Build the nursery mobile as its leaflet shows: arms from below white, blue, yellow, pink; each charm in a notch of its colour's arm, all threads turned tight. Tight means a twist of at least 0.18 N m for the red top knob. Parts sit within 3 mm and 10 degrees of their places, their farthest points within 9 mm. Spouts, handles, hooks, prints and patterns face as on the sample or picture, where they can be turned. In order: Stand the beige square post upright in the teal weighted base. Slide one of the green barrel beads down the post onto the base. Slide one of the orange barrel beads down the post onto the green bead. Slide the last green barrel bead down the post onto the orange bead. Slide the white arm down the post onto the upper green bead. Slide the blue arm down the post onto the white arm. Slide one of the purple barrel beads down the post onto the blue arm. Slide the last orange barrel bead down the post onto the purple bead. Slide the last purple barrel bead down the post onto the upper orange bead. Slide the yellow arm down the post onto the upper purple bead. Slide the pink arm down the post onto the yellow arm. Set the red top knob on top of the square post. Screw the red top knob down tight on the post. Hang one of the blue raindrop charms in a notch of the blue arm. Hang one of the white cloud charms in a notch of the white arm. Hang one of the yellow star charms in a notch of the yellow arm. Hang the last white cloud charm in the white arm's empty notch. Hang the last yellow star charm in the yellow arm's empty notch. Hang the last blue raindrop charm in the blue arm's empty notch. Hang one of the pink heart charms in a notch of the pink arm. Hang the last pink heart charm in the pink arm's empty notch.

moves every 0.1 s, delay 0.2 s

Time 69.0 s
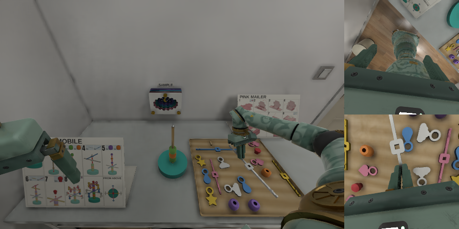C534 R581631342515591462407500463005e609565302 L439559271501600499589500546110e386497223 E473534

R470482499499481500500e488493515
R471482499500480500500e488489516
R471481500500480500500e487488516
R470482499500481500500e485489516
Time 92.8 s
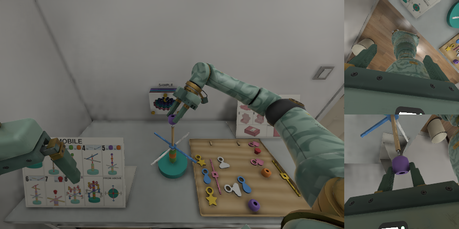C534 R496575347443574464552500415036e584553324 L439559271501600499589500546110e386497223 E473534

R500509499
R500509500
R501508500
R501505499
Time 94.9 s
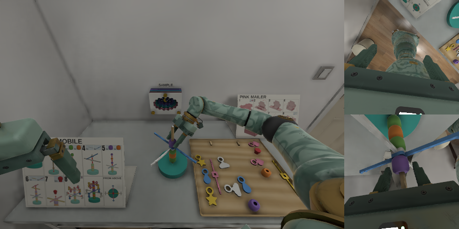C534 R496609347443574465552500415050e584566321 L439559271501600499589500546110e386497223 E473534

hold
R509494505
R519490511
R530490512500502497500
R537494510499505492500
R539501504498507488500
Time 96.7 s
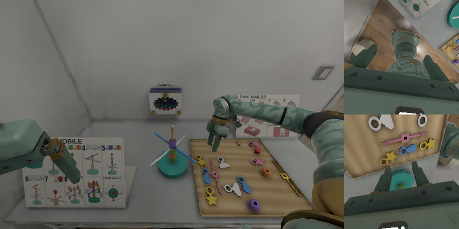C534 R548619347487595473504473404047e604555310 L439559271501600499589500546110e386497223 E473534

R538511494498510483500
R538511494498510483500
R538511493498510483500
R537510493498510483500
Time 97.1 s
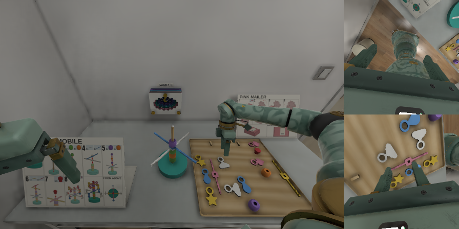C534 R564624345506595470483472406047e607554308 L439559271501600499589500546110e386497223 E473534

R537510493498510483500
R537510493498510484500
R537510493498510484500
R537510493498510483500
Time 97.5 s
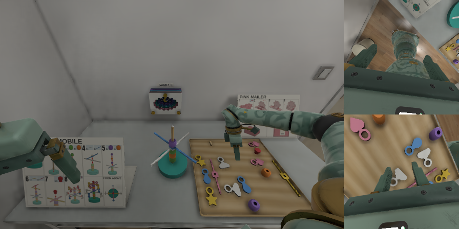C534 R580629342524590465462476411047e608555306 L439559271501600499589500546110e386497223 E473534

R537509493498510483500
R537509493498510483500
R536509493499510483500
R533508493499509485500
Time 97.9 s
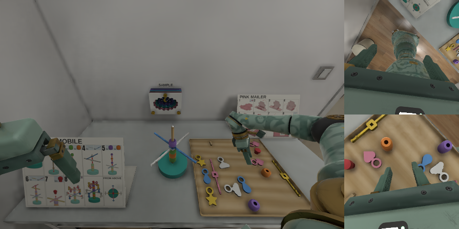C534 R596634339539581457444484419047e607556306 L439559271501600499589500546110e386497223 E473534

R529507494499508487500
R522505496499506490500
R515503497499504493500
R508501499499502496500
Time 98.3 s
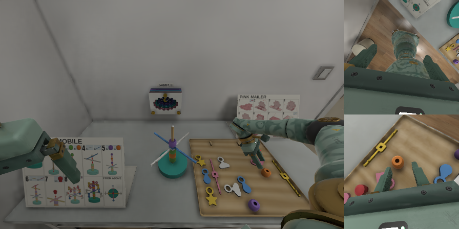C534 R611638336550569448430497429047e605560308 L439559271501600500589500546110e386497223 E473534

hold
hold
hold
R504508495
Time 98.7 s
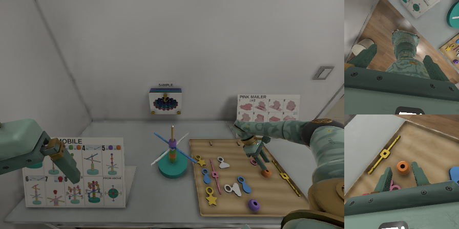C534 R614638336552566446428500431047e604561308 L439559271501600499589500546110e386497223 E473534

R507517491
R509522490
R508522492501500500500
R506519494
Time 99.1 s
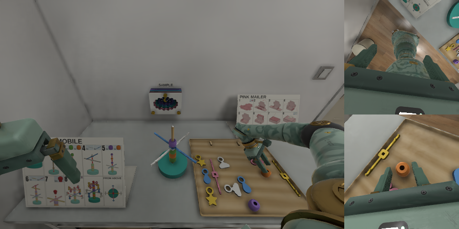C534 R616643334552566446428500431047e605562308 L439559271501600499589500546110e386497223 E473534

R503514497e495505503
R501507499
R500502500
hold
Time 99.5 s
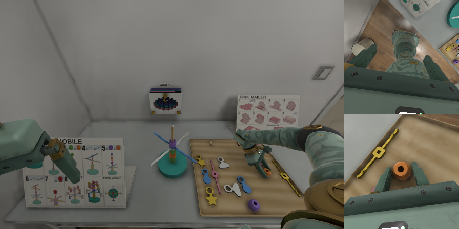C534 R618651332552566446428500431047e603566308 L439559271501600499589500546110e386497223 E473534

R500499499500500500460
R500499499500500500460
R500500500500500500462
hold
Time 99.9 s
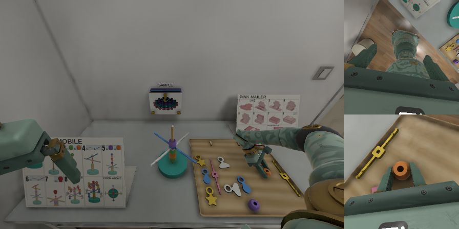C534 R618651332552566446428500431035e603566308 L439559271501600499589500546110e386497223 E473534

hold
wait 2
R500488500
R499477500500499501500
R495471500498496504500
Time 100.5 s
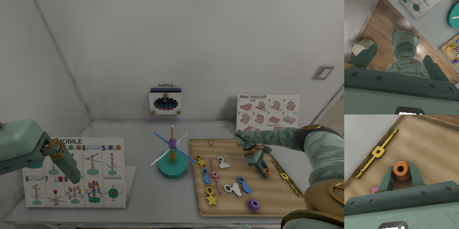C534 R618649332552567447428500430035e604565308 L439559271501600499589500546110e386497223 E473534

R489473500496493508500
R485480501495491512500
R483488501495489514500
R482491501495488515500
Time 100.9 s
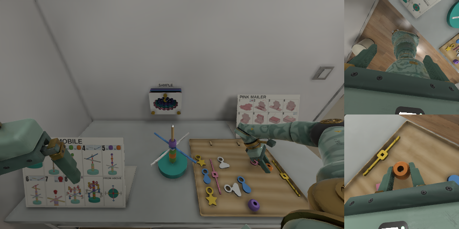C534 R614639332550570449435490424035e609558305 L439559271501600499589500546110e386497223 E473534

R482491501495488515500
R482491502495488514500
R482492502496487514500
R482492501496487514500
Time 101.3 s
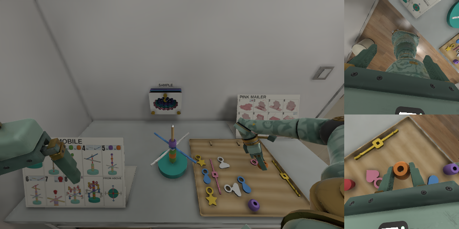C534 R606635333543577452454473415035e610555303 L439559271501600499589500546110e386497223 E473534

R482491501496487514500
R482491502496486514500
R482492502497486514500
R482492502497486513500
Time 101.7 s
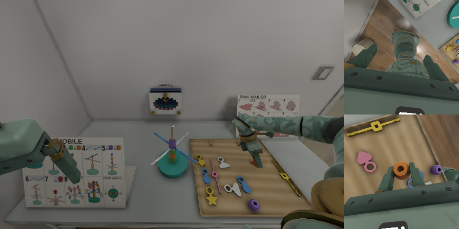C534 R600632334537581455476462411035e612553302 L439559271501600499589500546110e386497223 E473534

R482491502497486513500
R482491501498486513500
R482491501498486513500
R482491502498486513500
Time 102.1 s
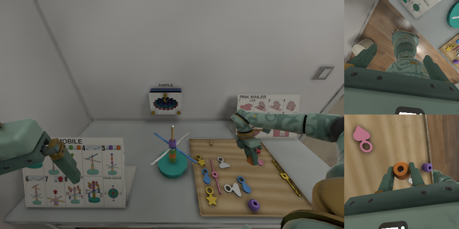C534 R592628335530586459503456410035e612552301 L439559271501600499589500546110e386497223 E473534

R482491502498486513500
R482491502499485513500
R481491502500485513500
R481490501500485513500
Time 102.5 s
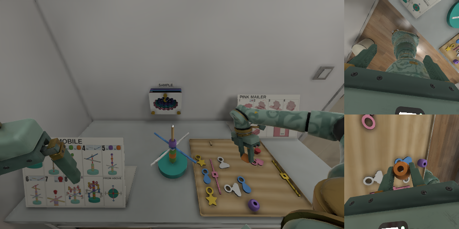C534 R584624336521590462530457415035e613551301 L439559271501600499589500546110e386497223 E473534

R482490501499485512500
R482491502500485512500
R481491502500485512500
R481491502501485512500
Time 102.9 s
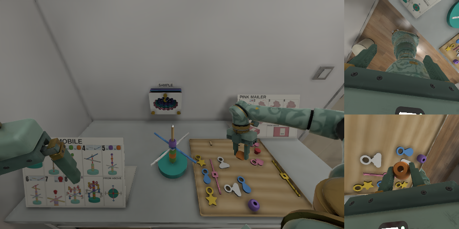C534 R576620336513593466556465425035e614550300 L439559271501600499589500546110e386497223 E473534

R481490502501484512500
R482490501501484512500
R482490501502484512500
R481491502502484511500
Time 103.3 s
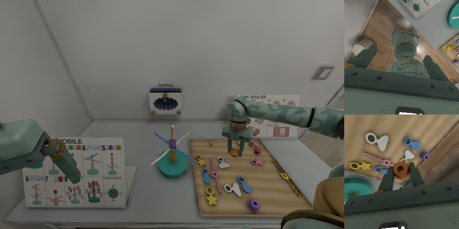C534 R568617337504595469577478440035e614549300 L439559271501600499589500546110e386497223 E473534

R481491502502485511500
R481490501502485511500
R483490501503485511500
R490494500502490507500
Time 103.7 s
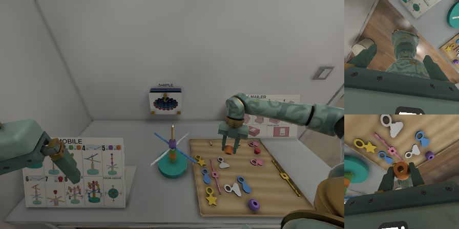C534 R559612338494596472592495462035e613549301 L439559271501600499589500546110e386497223 E473534

R497498500
hold
hold
R492496500502494504500
R484492500503487509500
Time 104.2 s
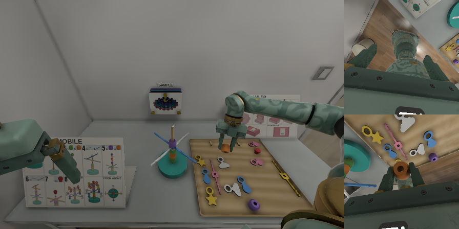C534 R557611338490596474595501470035e613548301 L439559271501600499589500546110e386497223 E473534

R481489501504484511500
R481489501504484511500
R481490501504484511500
R481490500505484511500
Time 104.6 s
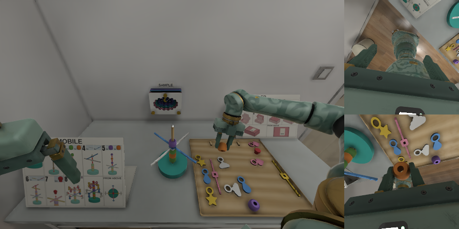C534 R552608339485596475598512485035e612548302 L439559271501600499589500546110e386497223 E473534

R481490500505484511500
R482490500505484510500
R482490500506485510500
R482489499506485510500
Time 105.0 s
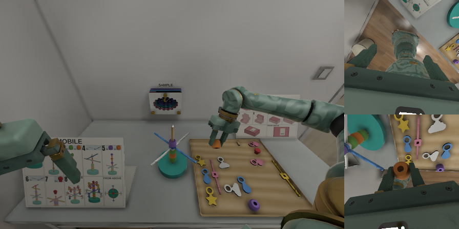C534 R542603339474594477595529513035e611549303 L439559271501600499589500546110e386497223 E473534

R481489499506485510500
R481489499506484511500
R481490499507484511500
R482490498507485510500e499497502
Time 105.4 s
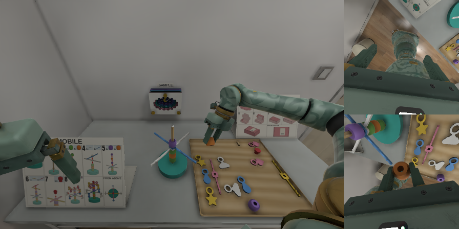C534 R536599339467592479586538534035e610549304 L439559271501600499589500546110e386497223 E473534

R482489497507485510500
R482488497508485510500
R482489497508485510500
R482489497508485510500
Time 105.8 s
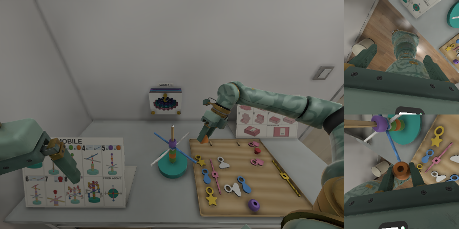C534 R528595338458589480569545556035e609548306 L439559271501600499589500546110e386497223 E473534

R481489497508486510500
R481489497509486510500
R482489497509486510500
R482489497509486510500
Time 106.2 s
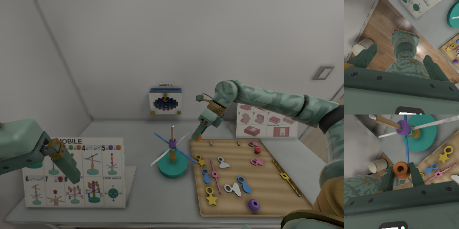C534 R519590337449584480545545577035e607548308 L439559271501600499589500546110e386497223 E473534

R482489497510486510500
R482489497510486510500
R481488497510486510500
R481489498510486509500
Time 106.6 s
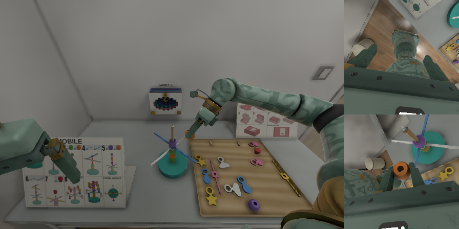C534 R511585336442579481522538590035e605549309 L439559271501600499589500546110e386497223 E473534

R481489499510487509500
R481488500510487510500
R481488505511487510500
R480489510511487510500
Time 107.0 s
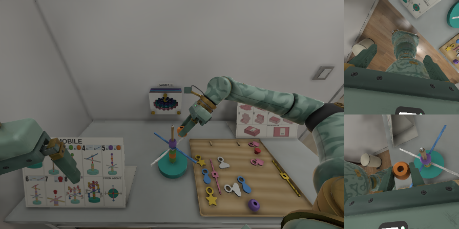C534 R503580335436574480498525597035e602550313 L439559271501600499589500546110e386497223 E473534

R480489515511488509500
R481490517510490508500
R486492514507493506500
R490495509505495505500
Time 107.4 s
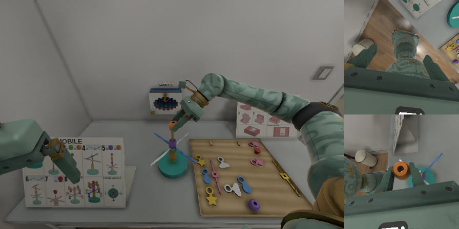C534 R495576340430568479478507597035e595552317 L439559271501600499589500546110e386497223 E473534

R495497504
hold
hold
hold
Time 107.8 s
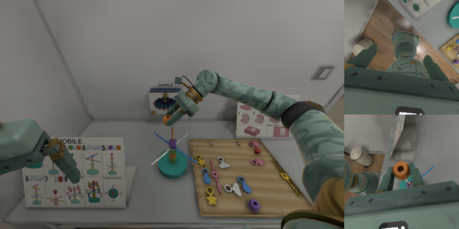C534 R491574344427565478471500596035e593552319 L439559271501600499589500546110e386497223 E473534

R507500505
R513502510500500499500
R513505510
R509508507
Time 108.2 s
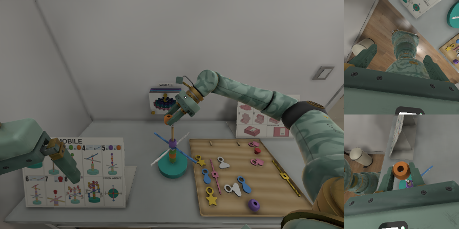C534 R494574346428565478471500596035e594552319 L439559271501600499589500546110e386497223 E473534

R504510503
R501510500
R500510499
R500509499
